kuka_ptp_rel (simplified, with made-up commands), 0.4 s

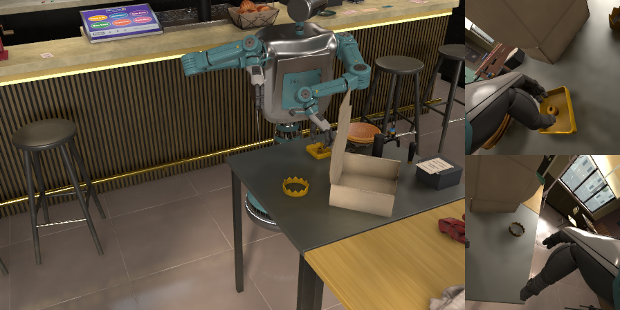R joints 113 78 -73 135 77 -96 67, 426 -330 271, 0 0 -100, 97 -26 0, 96, tips 15 -12 123, 21 106 124, 4 106 125. L joints 90 -9 -98 82 50 -105 124, 481 -67 47, 0 1 -100, -84 -55 0, 38, tips 15 -20 124, 24 -73 125, 6 -73 125. Torso joints 243. Base. Camera 1997 -938 997, -83 26 -50, 31 95 -3

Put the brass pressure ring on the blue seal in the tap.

R: PTP_REL {A1 -0.18, A2 0.06, A3 -0.13, A4 0.06, A5 -0.17, A6 0.17, A7 0.03}
L: PTP_REL {A1 -4.45, A2 0.55, A3 0.95, A4 -0.60, A5 -5.23, A6 0.06, A7 -0.83}
L: GRIP(29.7)
L: SET_thumb({thumb_x 0.5, thumb_y -6.3, thumb_z -1.0})
L: SET_index({index_x -0.4, index_y 4.5, index_z -0.6})
L: SET_middle({middle_x 0.0, middle_y 4.4, middle_z -0.7})
SET_torso({t1 1.1})
